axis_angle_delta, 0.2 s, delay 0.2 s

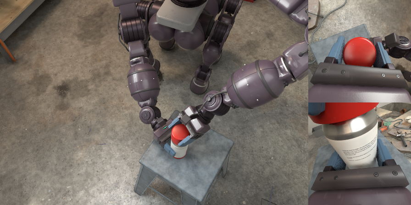R 755 250 503, 41 91 -8, 91 -41 0, 65. L 759 240 611, 58 -48 -66, -64 -77 -1, 63. Camera 1135 341 1462, -46 -23 -86, -42 91 -2

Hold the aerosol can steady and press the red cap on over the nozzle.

right position: 0.0 0.0 0.0; rotation: -0.15 0.98 -0.12 0.1; gripper: 5.8
left position: 0.0 0.0 -1.5; rotation: 0.43 -0.69 0.59 0.1; gripper: 5.4
